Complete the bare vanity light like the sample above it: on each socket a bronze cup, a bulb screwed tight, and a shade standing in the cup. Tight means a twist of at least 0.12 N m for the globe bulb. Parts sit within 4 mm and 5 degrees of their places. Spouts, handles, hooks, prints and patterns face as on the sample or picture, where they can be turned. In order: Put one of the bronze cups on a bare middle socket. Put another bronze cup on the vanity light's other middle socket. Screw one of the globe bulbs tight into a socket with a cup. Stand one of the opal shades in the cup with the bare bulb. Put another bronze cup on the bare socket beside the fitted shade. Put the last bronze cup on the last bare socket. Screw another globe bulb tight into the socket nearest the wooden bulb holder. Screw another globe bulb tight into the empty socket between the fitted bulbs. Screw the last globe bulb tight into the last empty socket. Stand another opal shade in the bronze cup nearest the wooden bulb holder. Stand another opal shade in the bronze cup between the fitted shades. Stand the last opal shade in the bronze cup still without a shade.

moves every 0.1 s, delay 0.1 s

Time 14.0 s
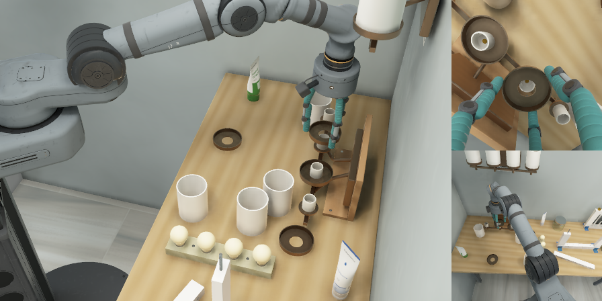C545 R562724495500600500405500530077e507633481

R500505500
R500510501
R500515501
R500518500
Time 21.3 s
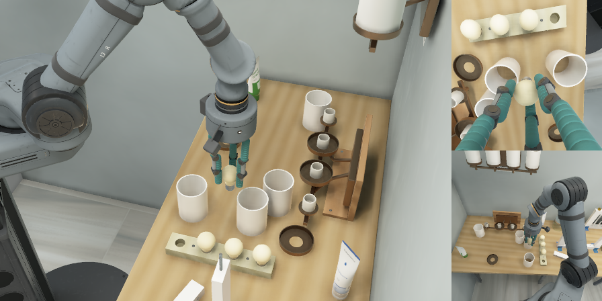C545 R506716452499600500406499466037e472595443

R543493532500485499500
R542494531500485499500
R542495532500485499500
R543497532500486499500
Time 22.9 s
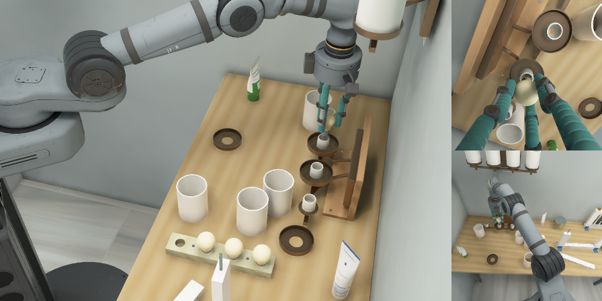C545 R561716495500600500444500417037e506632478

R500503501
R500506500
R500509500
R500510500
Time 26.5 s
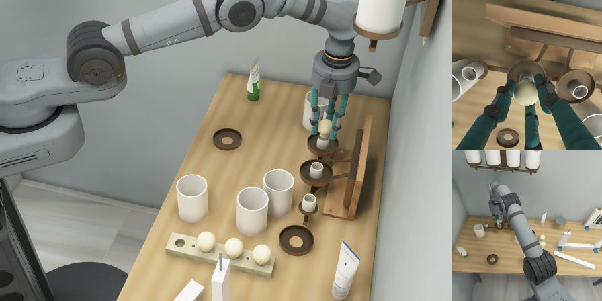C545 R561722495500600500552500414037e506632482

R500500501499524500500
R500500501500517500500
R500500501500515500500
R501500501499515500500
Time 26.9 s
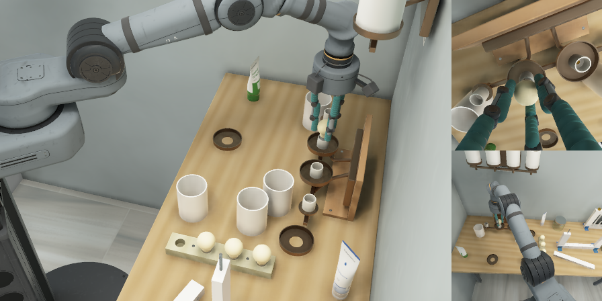C545 R561722495500600501509501400037e506631483

R501500501499516500500e498508510
R501500501500515500500e494518515
R500500501500510500500
hold
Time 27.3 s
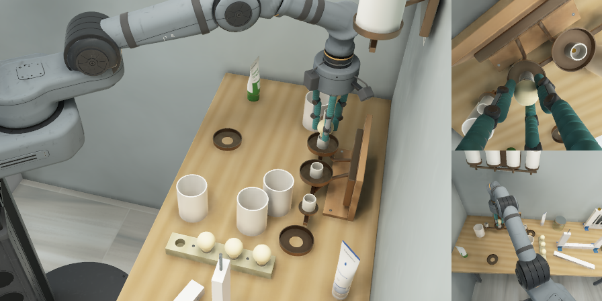C545 R561722495500600501486501401037e505635486

R500500501
hold
R500500501499500500509
hold
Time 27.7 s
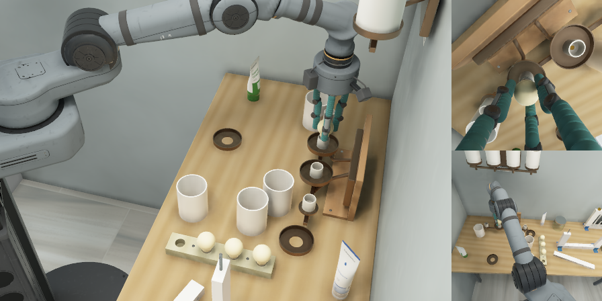C545 R561722495500600500483500402037e504636487

hold
hold
R500500499500498500500
R500500499500481500500
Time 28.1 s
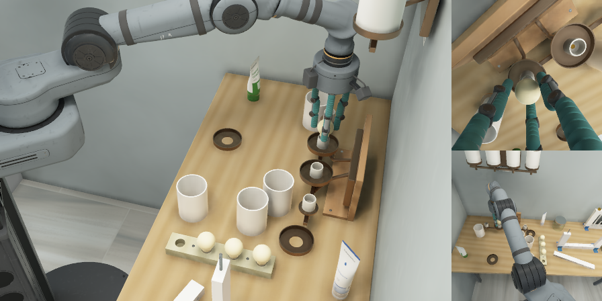C545 R561722495500600500483500402046e504636488

R500500500501459500500
R500500500501447500500
R500500499500444500500
R500500500500443500500
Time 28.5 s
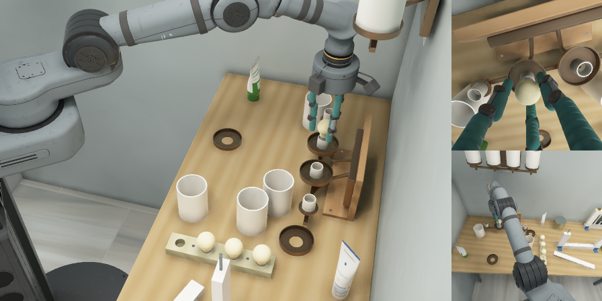C545 R561722495500600500532500405046e505634487

R500500500500443500500
R500500500501444500500
R501500500501444500500
R500500500500444501500
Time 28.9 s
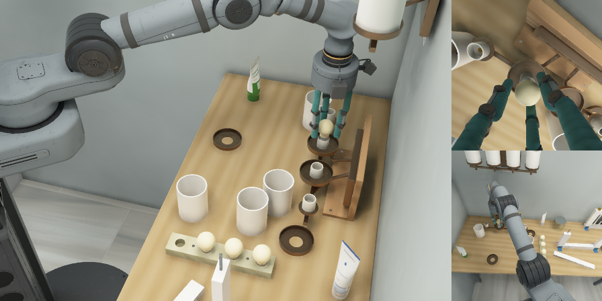C545 R561722495500600500592500460046e505632485

R500500500500443501500
R500500500501443500500
R500500499501444500500
R500500500501444500500
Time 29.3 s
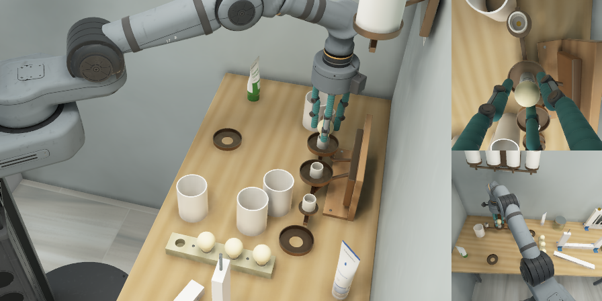C545 R561722495500600500591500542046e506632483

R500500500500444501500
R500500500500443501500
R500500500501443500500
R500500500501444500500
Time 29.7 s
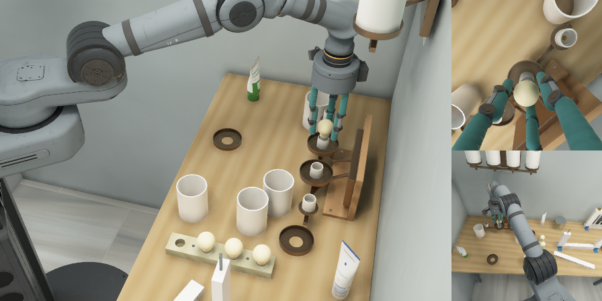C545 R561722495500600499530501595046e506632482

R500500500501444500500
R500500500500443501500
R500500500500444500500
R500500500500444500500
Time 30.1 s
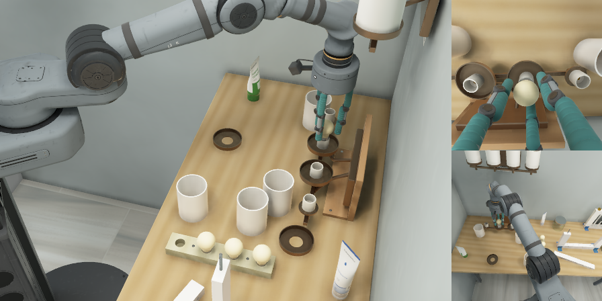C545 R561722495500600500449500586046e507632480

R500500500500444501500
R500500500500443501500
R500500500501443500500
R500500499501444500500
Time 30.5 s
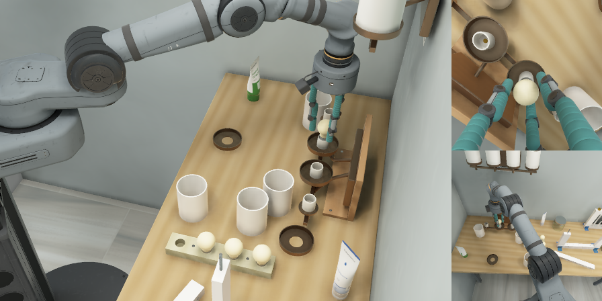C545 R561722495500600500402500520046e507633480

R500500499500444500500
R500500501500443500500
R500500501500445500500
R500500500500462500500
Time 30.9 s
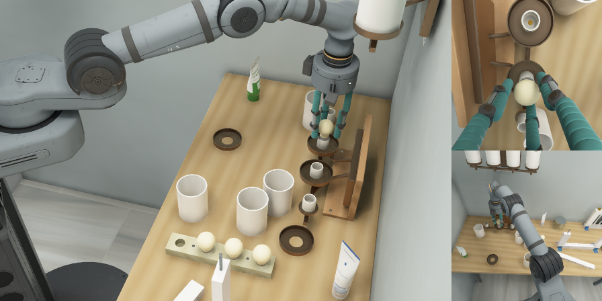C545 R561722495500600500420500441046e507633479

R500500499500484500500
hold
R500500500500500500488
hold
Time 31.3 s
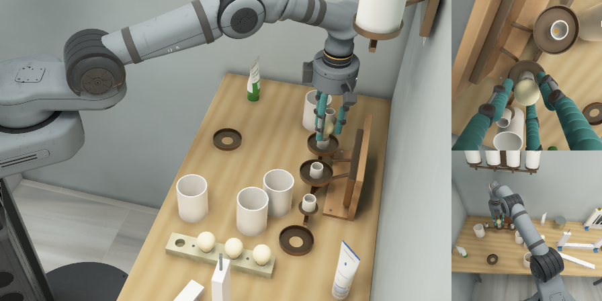C545 R561722495500600500444500417046e507633479

hold
hold
hold
hold
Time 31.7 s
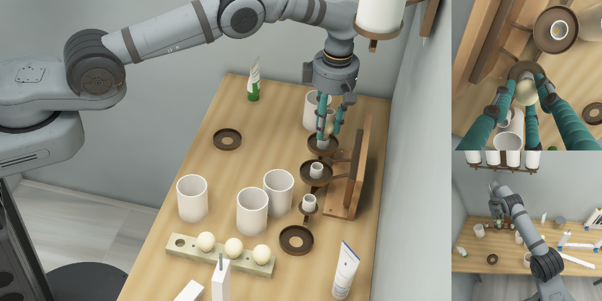C545 R561722495500600500444500417037e506633479

R500500501500502500500
R500500501500519500500
R500500501500541500500
R500500501500553500500
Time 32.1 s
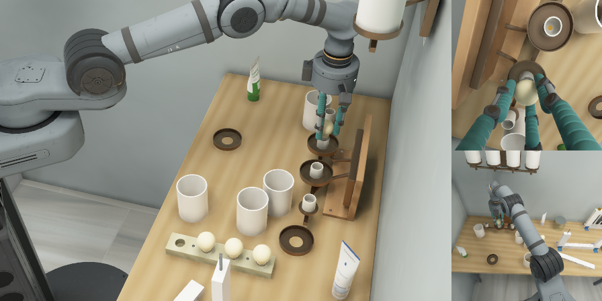C545 R561722495500600500429500429037e506633479

R500500501500556500500
R500500501500557500500
R500500501500557500500
R500500501500556500500
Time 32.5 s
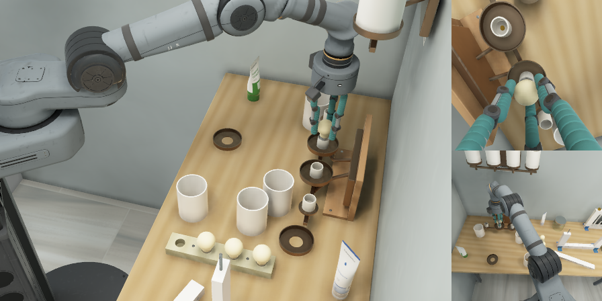C545 R561722495500600500400500505037e507632480

R500500501500556500500e500501499
R500500501499556500500
R500500501499557500500
R500500501499557500500
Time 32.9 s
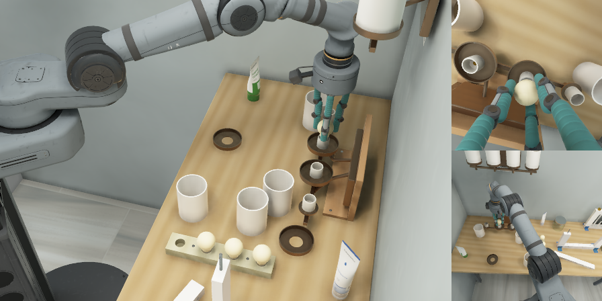C545 R561722495500600500436500577037e507632480

R500500501499557500500
R500500501499556500500
R500500501499556500500
R500500501499556500500
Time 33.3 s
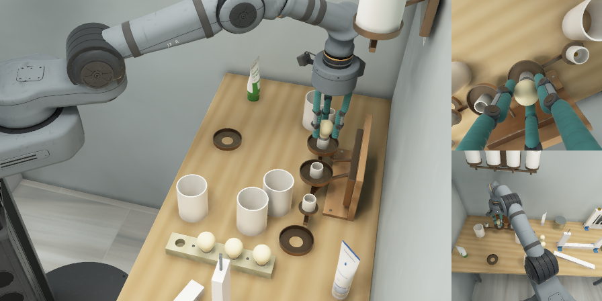C545 R561722495500600500515499599037e507632481

R500500501499556500500
R500500501499557500500
R500500501499557501500
R500500501499556501500
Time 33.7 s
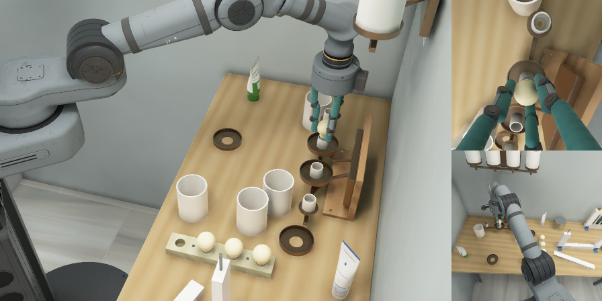C545 R561722495501600500583499555037e506631483

R500500501499556500500
R500500501500556500500
R500500501500557500500
R500500501499557500500
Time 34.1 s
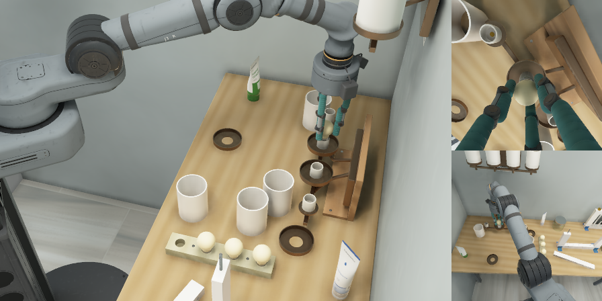C545 R561723495500600500597500475037e506632484

R500500501499557500500
R500500501499556500500
R500500501499556500500
R500500501499556500500
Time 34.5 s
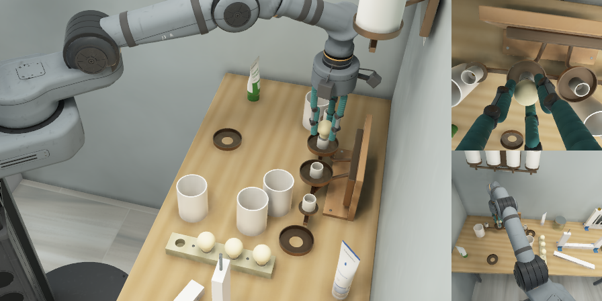C545 R561723495500600500546500411037e505634486

R500500501499555500500
R500500501499538500500
R500500501499516500500
hold
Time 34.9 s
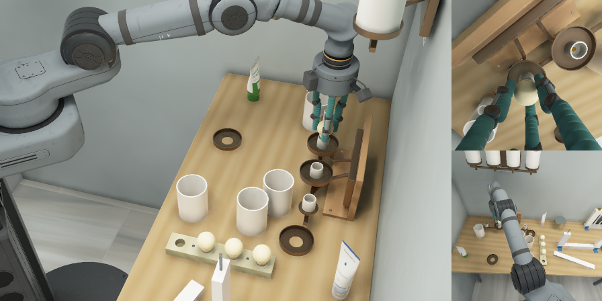C545 R561723495500600501484501401037e504637487

hold
R500500501499499500510
R500500501499499500509
hold
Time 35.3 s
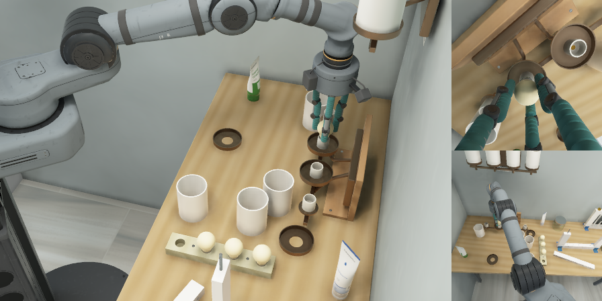C545 R561723495501600500483500402041e504637488

hold
R500500498500498501500
R500500499500481501500
R500500500501459500500
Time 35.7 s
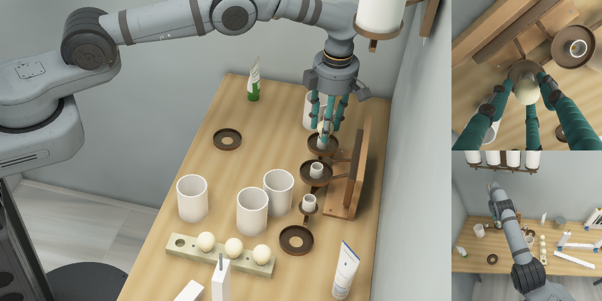C545 R561723495500600500487500401046e504637488

R500500500501447500500
R500500500500444500500
R500500500500444500500
R500500500501443500500
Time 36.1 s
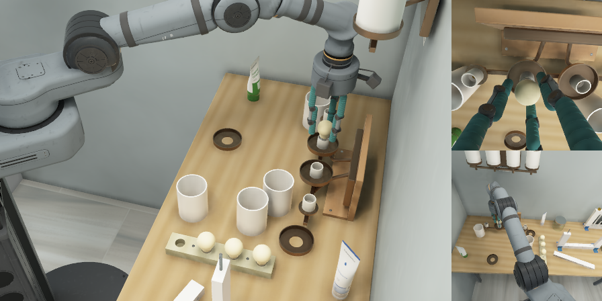C545 R561723495500600500560500420046e505635487

R500500500501443500500
R500500499500444500500
R500500500500444500500
R500500500501444501500
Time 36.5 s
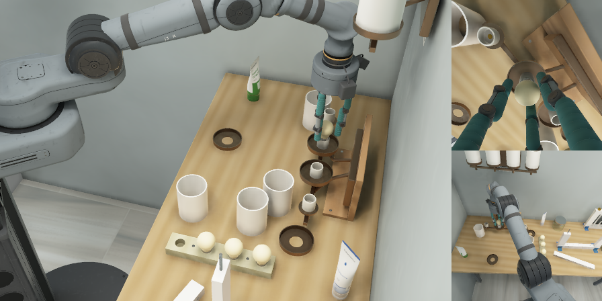C545 R561723495500600499600500491046e506632485

R500500500501443501500
R500500500501444500500
R500500500501444500500
R500500500500444500500
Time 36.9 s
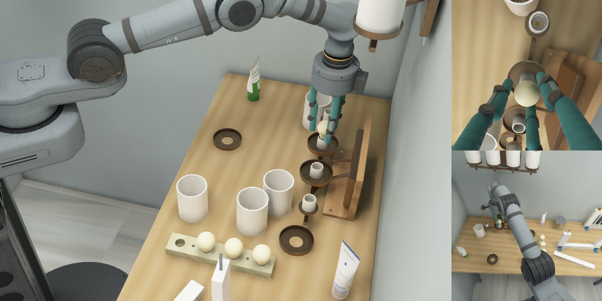C545 R561723495500600500574500568046e506632483

R500500500500444500500
R500500500500443500500
R500500500501444501500
R500500500501444501500
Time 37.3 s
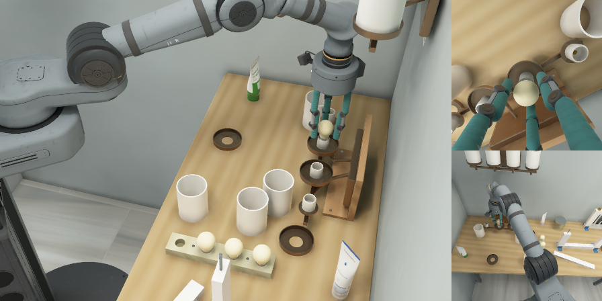C545 R561723495501600500499500600046e506631482

R500500500500443500500
R500500500500443500500
R500500500500444501500
R500500500500444501500
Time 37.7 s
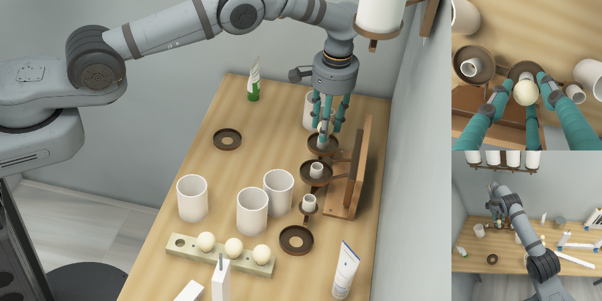C545 R561723495500600500425500566046e507632480

R500500500501444500500
R500500499501443500500
R500500499500444500500
R500500500500444500500
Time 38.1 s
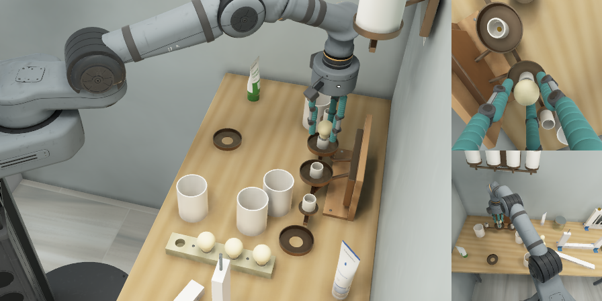C545 R561723495500600500401500489046e507633479

R500500501500443501500
R500500500500445501500
R500500500500463500500
R500500500500484500500
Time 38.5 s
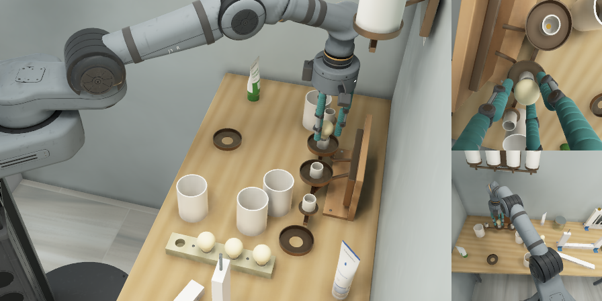C545 R561723495500600500438500421046e507634479

hold
R500501500500500500488
hold
hold
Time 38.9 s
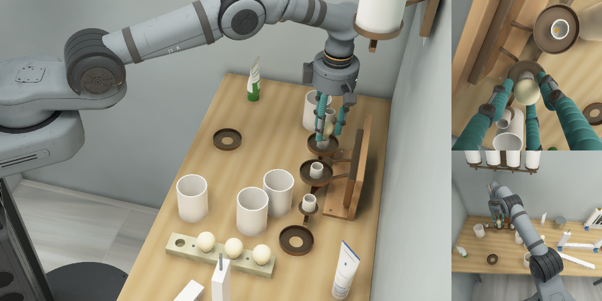C545 R561723495500600500444500417045e507634479

hold
hold
hold
R500499500500502500500
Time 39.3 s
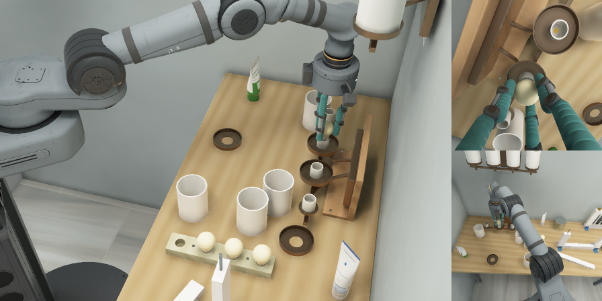C545 R561723495500600500444500417038e507634479

R500499500500519500500
R500499500500541500500
R500499500500553500500
R500499500500556500500
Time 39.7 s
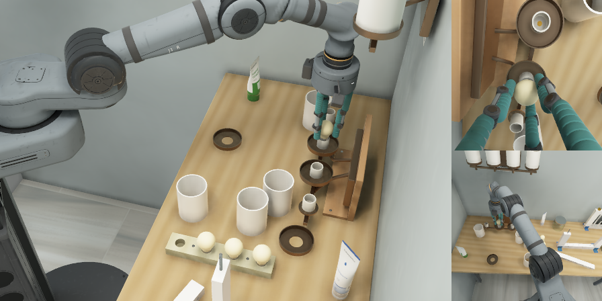C545 R561723495500600500416500445038e507634479

R500499500499557500500
R500499500499556500500
R500499500499556499500e500499500
R500499500499557499500
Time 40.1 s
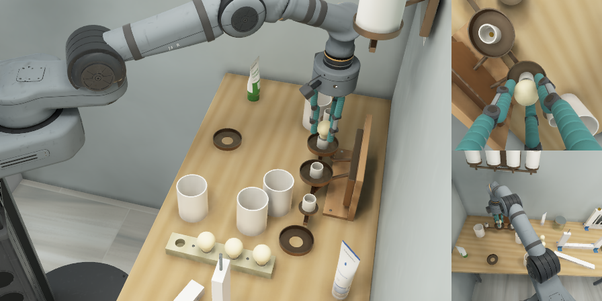C545 R562723495500600500403499525038e507633480

R500499500499557499500
R500499501499556499500
R499499501499556500500
R499499501499556500500
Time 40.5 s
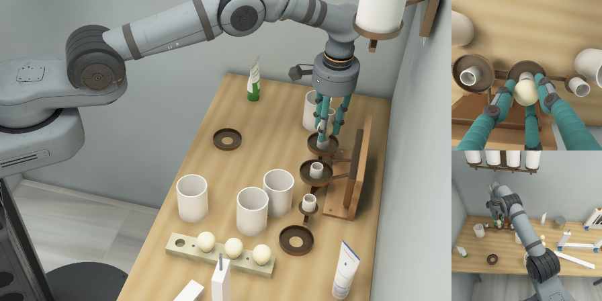C545 R562723495500600501454499589038e507633480

R499498501499557500500
R499498501498557500500
R499498501499556500500
R499498501499556501500
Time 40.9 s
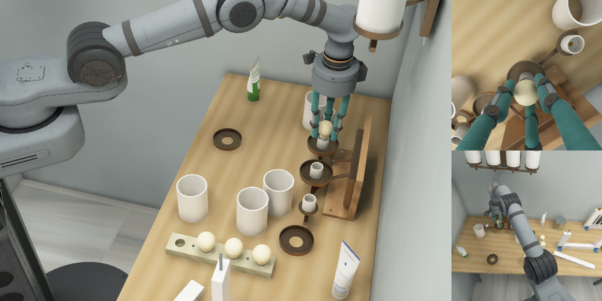C545 R562723495501600501535499594038e506631481

R500498502499557501500
R500498502499557500500
R500498502499556500500
R500498502500556500504
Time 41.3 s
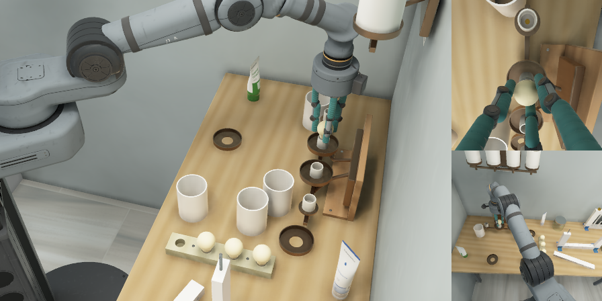C545 R561723494500600499593500537038e506632484

R500498502500556500500
R500498502500557500500
R500498502500557499500
R500498501500556499500
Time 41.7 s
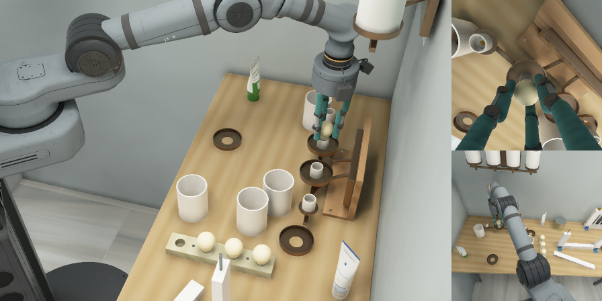C545 R561723495500600500589500455037e506634485

R500498501500556499500
R501498501499556500500
R501497501499557500500
R500497501499555499500
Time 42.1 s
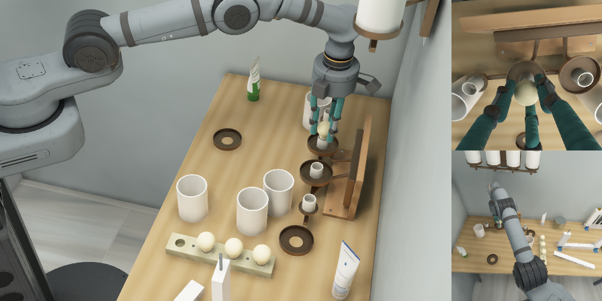C545 R561724495499600501527501404037e505636486

R500497501499538499500
R500497501499516500500
hold
hold
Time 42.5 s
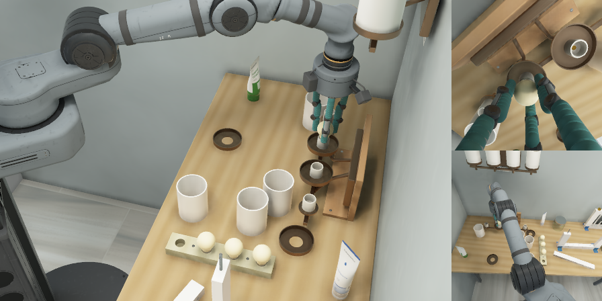C545 R561724495500600501482501402037e504638487

R500497501499499500510
R500497501499499500509
hold
hold
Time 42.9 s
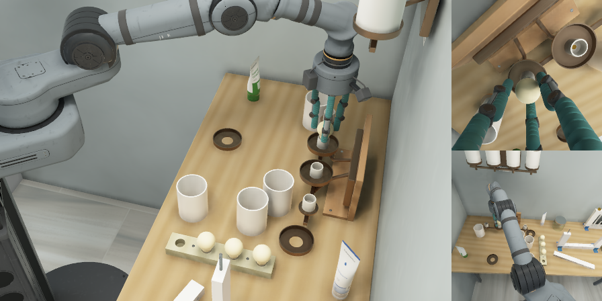C545 R561723495500600500483500401047e504637488

R500501499500499500500
R500500499500482500500
R500500500500459500500
R500500500500447500500
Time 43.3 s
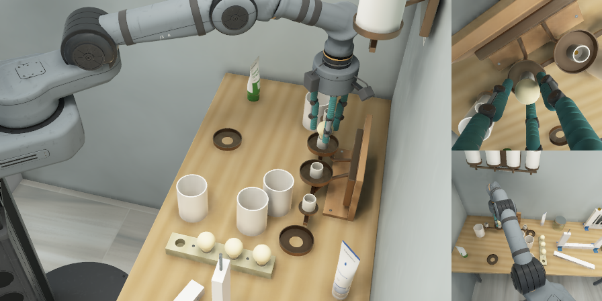C545 R561723495500600500502500400046e504637488

R500500499500445501500
R500500500501444501500
R500500500501444500500
R500500500501444500500
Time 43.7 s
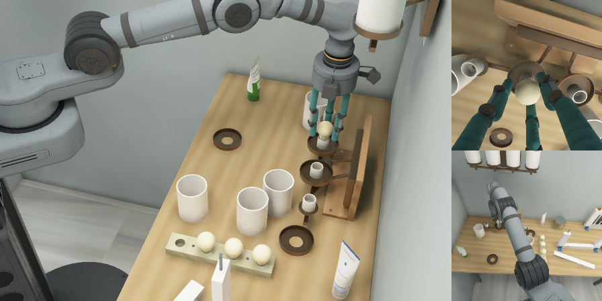C545 R562723495500600500574500433046e505635486

R500500500500445500500
R500500499500462500500
R500500500
hold
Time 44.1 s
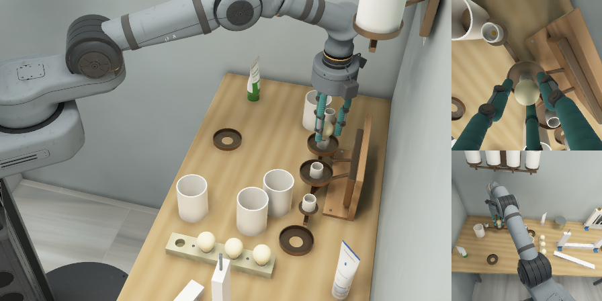C545 R561723495500600500600500492047e506633485

R500500501500500500488
R500500500
hold
hold
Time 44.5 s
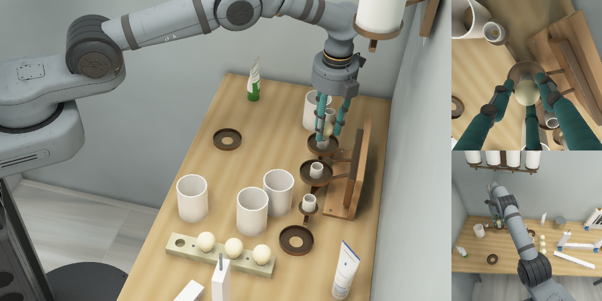C545 R561723495500600500600500492040e506633485

hold
hold
R500500500500502500493
R500500500500519500500
